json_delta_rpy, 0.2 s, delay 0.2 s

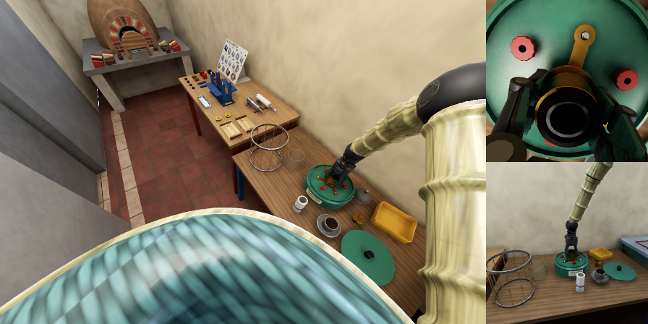R 811 -17 832, 0 0 -100, -26 -97 0, 55. Base. Camera 106 49 1621, 46 40 -80, 66 -75 0

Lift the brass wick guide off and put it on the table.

{"arm": {"position": {"x": 0.1, "y": 0.0, "z": 22.8}, "grip": 0.41}}
